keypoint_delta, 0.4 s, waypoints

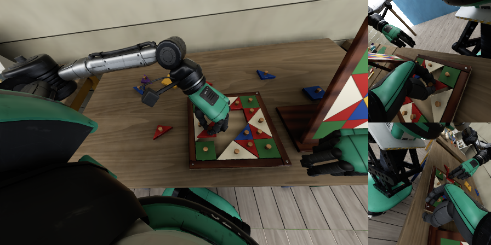R 276 316 51, 0 100 0, -99 0 17, 29, tips 15 25 124, 24 68 125, 6 69 125, -10 41 66, -22 39 60. L 40 327 177, 1 100 0, -82 0 57, 4, tips 15 -37 124, 24 -54 125, 7 -57 125, -10 -42 58, -22 -41 53. Base. Head 30 48. Camera 402, -9 85 52, 99 11 0

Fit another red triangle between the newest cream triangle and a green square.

R500500500505500499497500501t500500500i500501500m500501501r500500500l500499499 L496508504510500491502499496t501493498i499503499m499503499r500500500l501501501 B500500500
